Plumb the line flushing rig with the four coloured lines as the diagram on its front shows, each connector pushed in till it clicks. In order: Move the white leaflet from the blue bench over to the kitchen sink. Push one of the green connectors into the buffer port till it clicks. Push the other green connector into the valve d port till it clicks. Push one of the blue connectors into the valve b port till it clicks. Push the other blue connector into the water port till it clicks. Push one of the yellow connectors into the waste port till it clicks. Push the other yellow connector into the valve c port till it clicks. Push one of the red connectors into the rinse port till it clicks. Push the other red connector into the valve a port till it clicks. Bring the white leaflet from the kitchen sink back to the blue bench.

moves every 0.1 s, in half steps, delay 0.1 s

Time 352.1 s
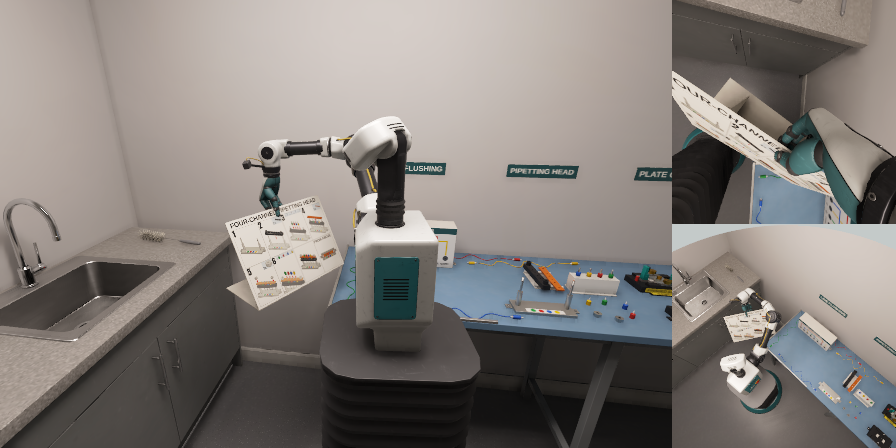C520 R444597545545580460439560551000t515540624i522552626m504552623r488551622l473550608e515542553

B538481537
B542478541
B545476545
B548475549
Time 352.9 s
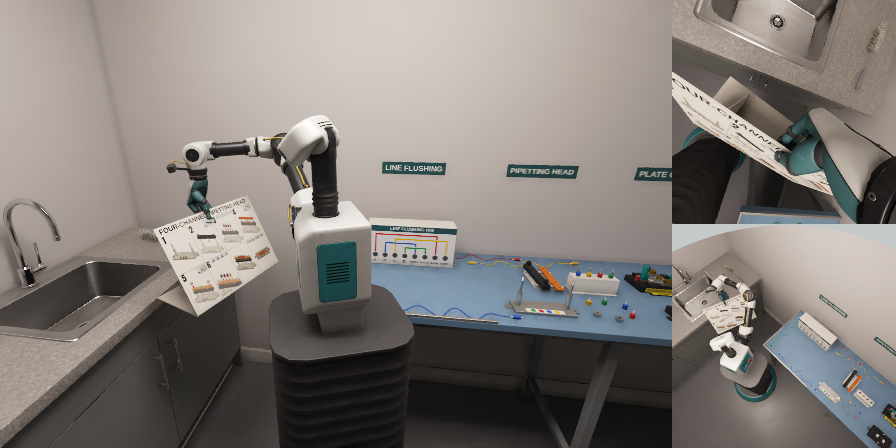C520 R381597538554580473428560534000t515539624i522552626m504552623r488551622l473550608e449541563

B551474551
B549475549
B547476547
B544477544
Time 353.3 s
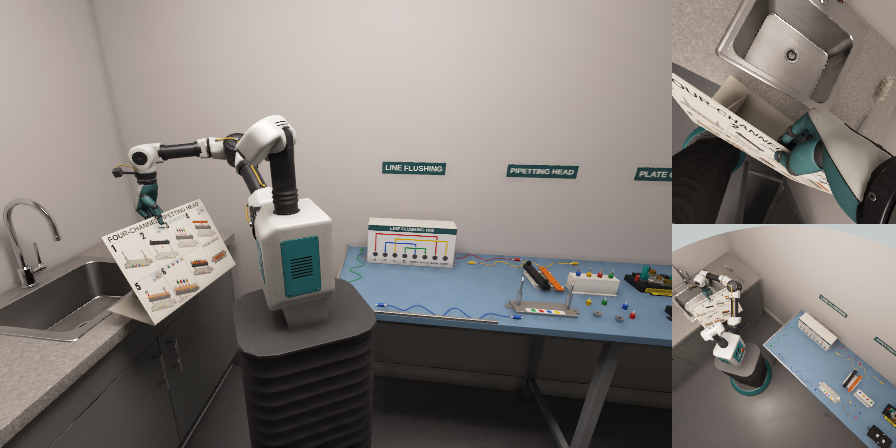C520 R341597524558580482423560522000t515539624i522552626m504552623r488551622l473550608e401541559

Rt503531484i497477489m500496498l499501500 B540479539
B535482535
B530485530
B524488524
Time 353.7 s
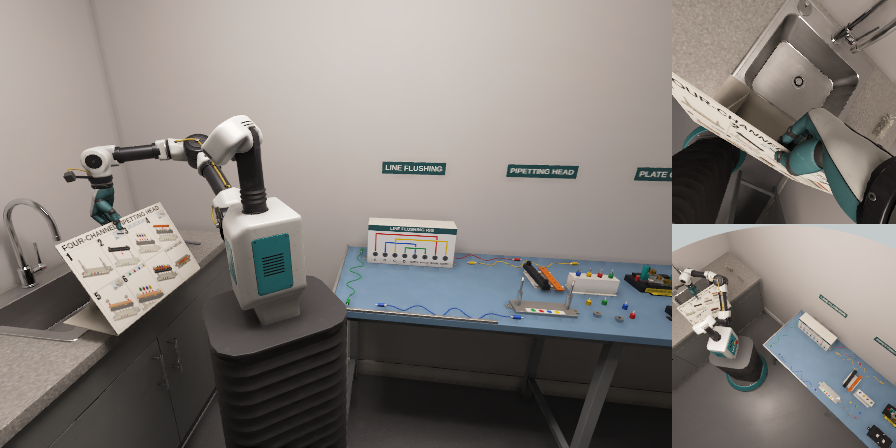C520 R316597511560580489421561513000t515539624i521552626m504552623r488551622l473551608e374541553

B518490518
B511493512
hold
hold
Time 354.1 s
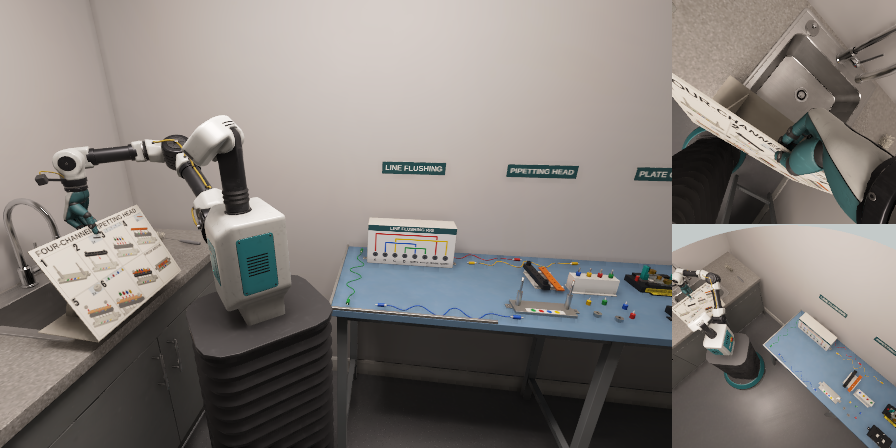C520 R307597504560580492421561509000t515539624i521552626m504552623r488551622l473551608e365542551

R506494499
hold
hold
hold
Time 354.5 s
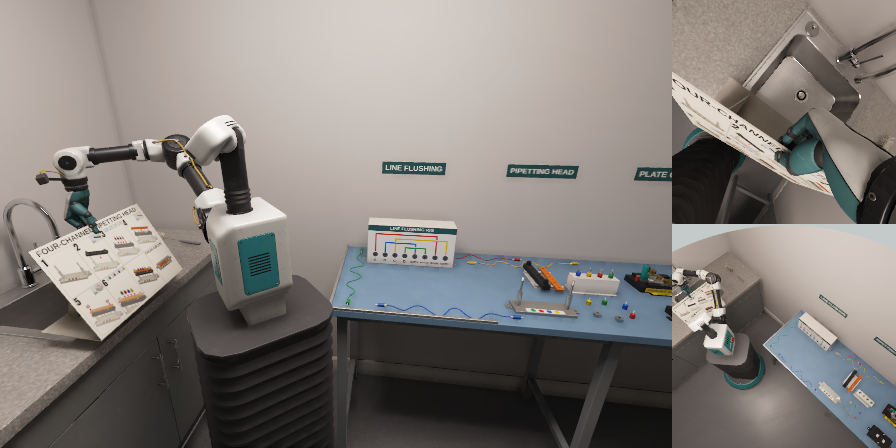C520 R308597505560580492421560509000t515539624i521552626m504552623r488551622l473551608e365541551

hold
hold
hold
R494496499500500498500
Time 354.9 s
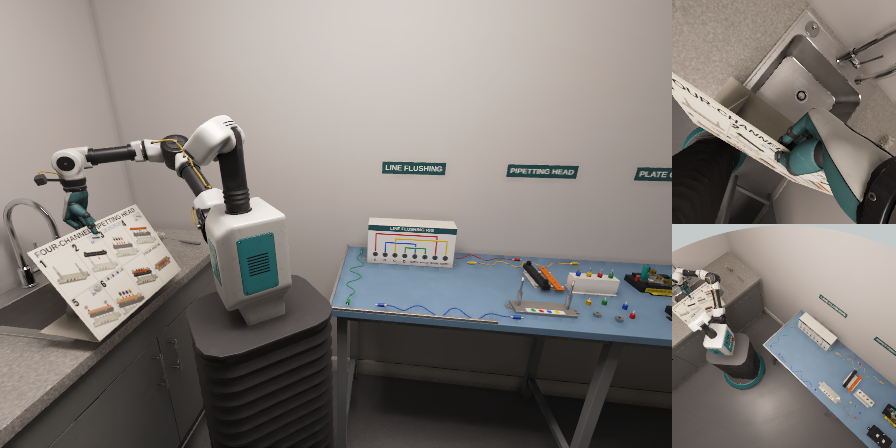C520 R307597505560580492421560509000t515539624i521552626m504552623r488551622l473551608e364541551

R482500499499502496500
R465506499499502496500
R456512500497504494500
R458518500497504494500
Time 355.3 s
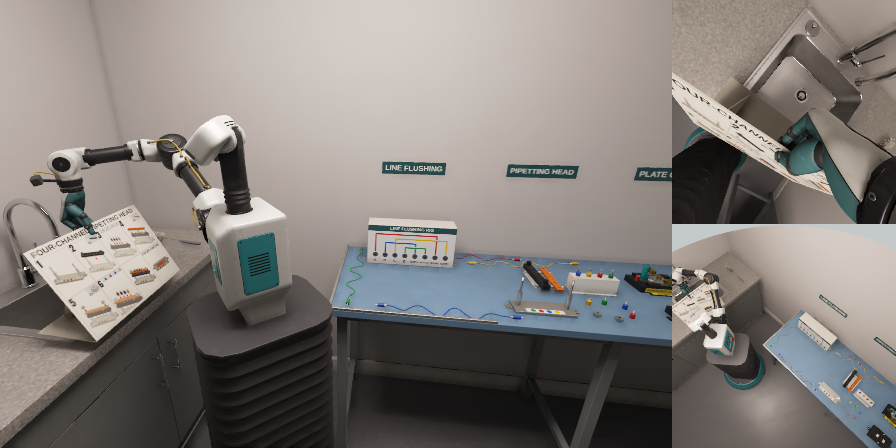C520 R303598505561578491422562510000t515539624i521552626m504552623r488551622l473551608e362541547

R469520498
R484516498500502498500
R496510501
R504504499
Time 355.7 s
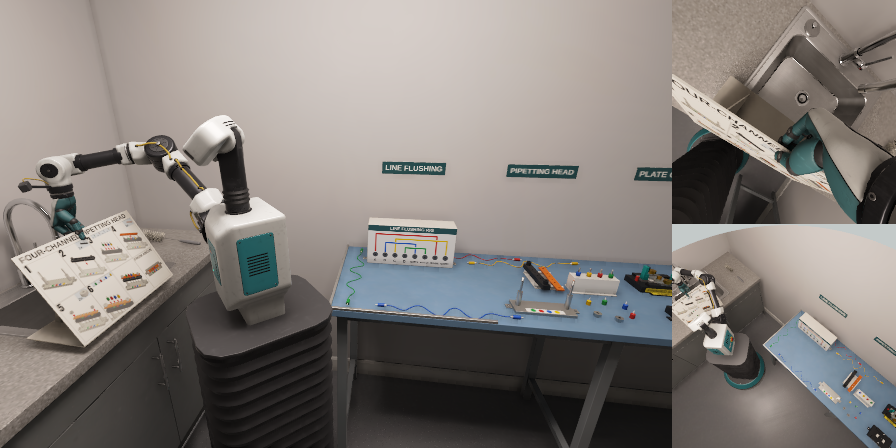C520 R296603505563577488424564511000t515539624i521552626m504552623r488551622l473551608e356541542

hold
hold
hold
R504498499
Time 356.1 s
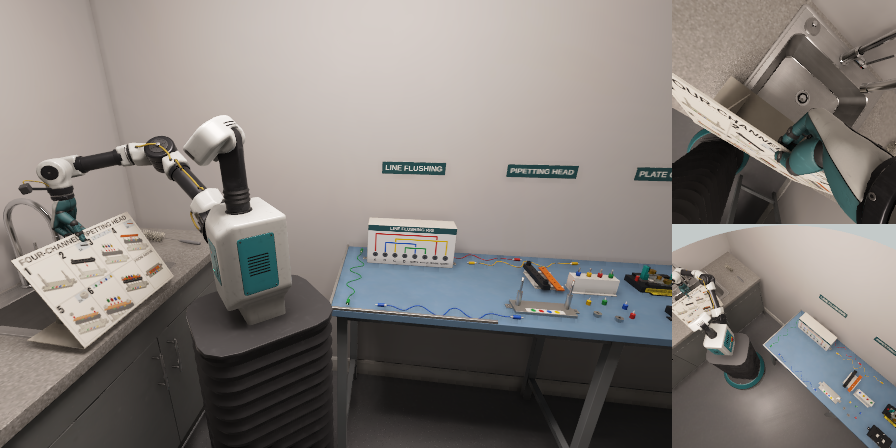C520 R296604505563577488424564511000t515539624i521552626m504552623r488551622l473551608e356542542

R504502499
R506506499
R506506499
R504506499
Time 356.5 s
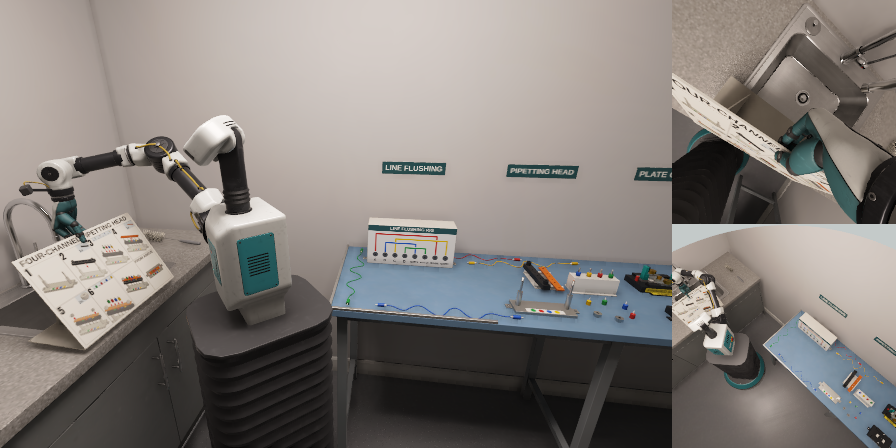C520 R296605505563577488424564511000t515539624i521552626m504552623r488551622l473551608e356542543

R504508499
R504508499
R504508499
R504506499
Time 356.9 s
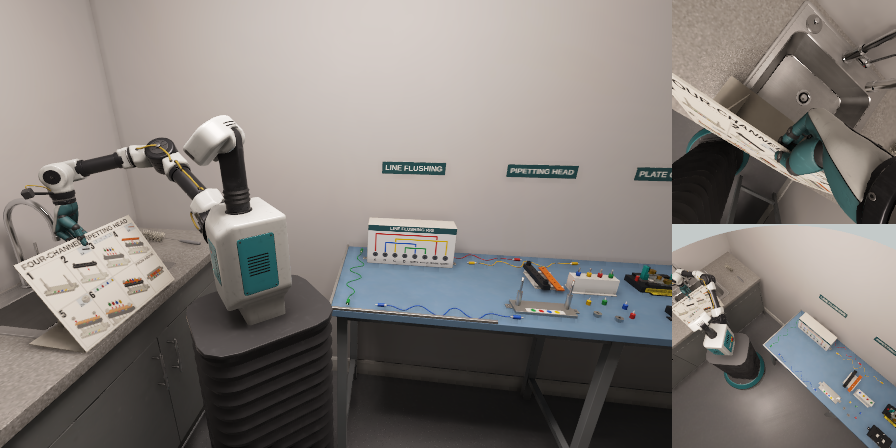C520 R296608505563577488424564511000t515539624i521552626m504552623r488551622l473551608e356543543

R504508499
R504506499
R504494499
Rt504532484r500497499
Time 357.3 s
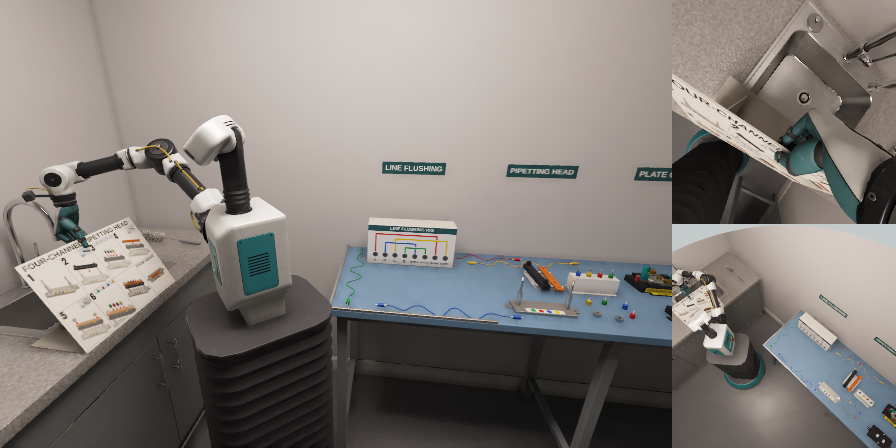C520 R296609505563577488424564511000t515539624i521551626m504552623r488551621l473551608e355544544

hold
hold
hold
hold
R504496497t502523490i498484493m500498499r501497499
